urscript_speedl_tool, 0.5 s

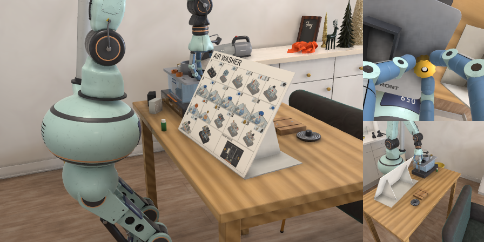R 60 333 1442, 0 100 0, 16 0 -99, 25, tips 0 -20 146, 21 5 147, -14 15 146. Base. Camera 496, -1 34 94, 100 4 0

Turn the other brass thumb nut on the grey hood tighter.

speedl(in_tool([0.000, 0.000, -0.003, 0.00, 0.00, 0.00]), a=5)
rq_move(189)
set_thumb([0.000, -0.010, 0.000])
set_index([0.004, 0.013, 0.000])
set_middle([-0.013, -0.003, 0.000])
set_base([0.000, 0.000, 0.000])
